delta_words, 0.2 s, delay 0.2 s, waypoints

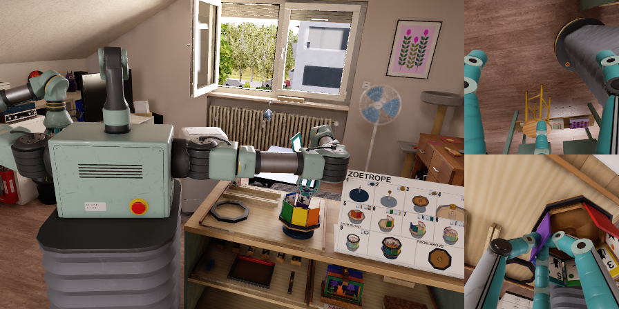R 322 563 1148, -10 99 6, -31 2 -95, 0, tips 0 -9 147, 7 4 145, -6 4 145. L -592 426 1112, 0 100 0, 100 0 10, 142, tips 0 82 147, 71 -41 147, -71 -41 147. Base. Camera 1588, 2 34 94, 100 -6 0

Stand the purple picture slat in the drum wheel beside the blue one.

R right 3 down 5 tipaway 1 cw 1 close 1t500514492i495489495m506488494 L right 0 tipaway 0 B500500500
